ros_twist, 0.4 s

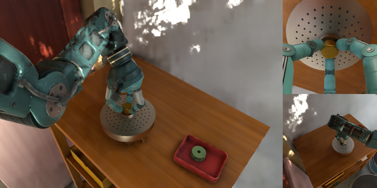R 473 104 116, 0 0 -100, 2 100 0, 28, tips 0 -22 152, 18 11 152, -20 11 152. Camera 152 -213 583, 57 46 -68, 64 -77 0

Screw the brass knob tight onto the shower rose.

twist: {linear: {x: 0.001, y: -0.001, z: 0.001}, angular: {x: 0.02, y: -0.01, z: 1.60}}
gripper: {position: 0.032}
thumb: {thumb_x: 0.000, thumb_y: -0.007, thumb_z: -0.001}
index: {index_x: 0.009, index_y: 0.006, index_z: -0.001}
middle: {middle_x: -0.006, middle_y: 0.002, middle_z: 0.001}
